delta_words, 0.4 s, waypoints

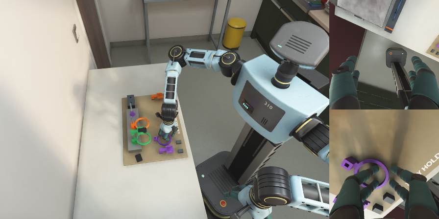R 22 1043 645, 0 100 -1, 71 0 70, 23, tips 19 -18 131, 19 21 131, -19 20 131, -19 -20 131. L 247 711 170, 0 100 0, -52 0 86, 112, tips 19 66 131, 19 -66 131, -19 -66 131, -19 66 131. Base. Camera 1066, 0 78 62, 100 0 0

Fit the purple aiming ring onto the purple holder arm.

R right 0 close 11t500506500i500494500m500492500r500508500 L right 0 B500500500
